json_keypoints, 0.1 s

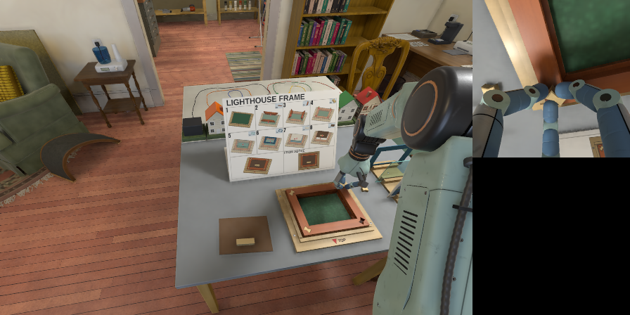R 433 -268 50, -4 -6 -100, 72 69 -7, 12, tips 0 -13 146, 13 7 145, -13 6 145. Base. Camera 53 196 659, 69 -11 -72, -17 -99 0
{"arm": {"points": [437.2, -261.4, 169.4, 421.3, -279.1, 50.8, 444.1, -257.5, 48.7], "thumb": [0.0, -12.6, 145.5], "index": [13.0, 6.5, 144.9], "middle": [-12.5, 6.4, 145.1]}, "base": [0.0, 0.0, 0.000]}

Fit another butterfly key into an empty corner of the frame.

{"arm": {"points": [434.8, -261.1, 180.5, 424.6, -275.3, 61.3, 441.3, -261.3, 60.2], "thumb": [0.0, -5.6, 142.5], "index": [5.0, 2.5, 140.9], "middle": [-3.5, 2.4, 141.1]}, "base": [0.0, -0.1, 0.000]}
